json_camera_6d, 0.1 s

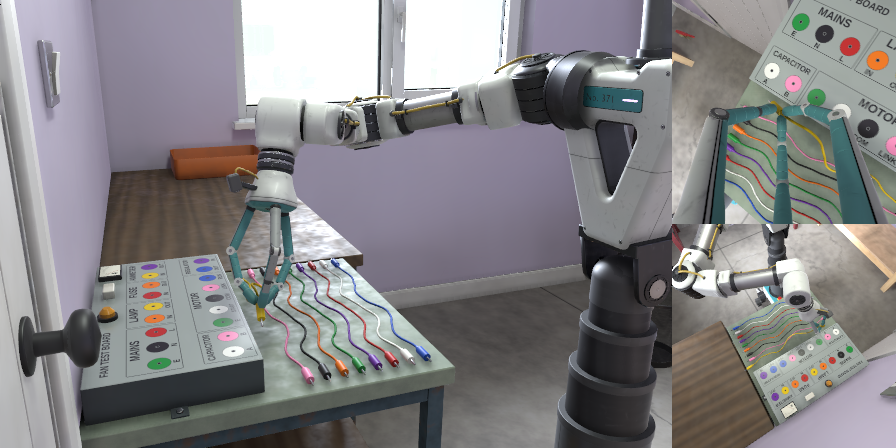R -120 119 921, -10 99 -13, -35 8 93, 9, tips 0 -20 199, 7 0 196, -6 -1 196. Base. Camera 474, -1 -96 -29
{"arm": {"position": [-0.120, 0.119, 0.921], "rotation": [-0.930, -0.142, -0.339, -0.353, 0.083, 0.932], "gripper": 0.009, "thumb": [0.000, -0.020, 0.199], "index": [0.007, 0.000, 0.196], "middle": [-0.006, -0.001, 0.196]}, "base": [0.000, 0.000, 0.000]}

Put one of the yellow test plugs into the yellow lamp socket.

{"arm": {"position": [-0.146, 0.097, 0.937], "rotation": [-0.872, -0.133, -0.471, -0.462, -0.095, 0.882], "gripper": 0.013, "thumb": [0.000, -0.020, 0.199], "index": [-0.009, -0.001, 0.190], "middle": [0.009, -0.002, 0.190]}, "base": [0.000, 0.000, 0.000]}
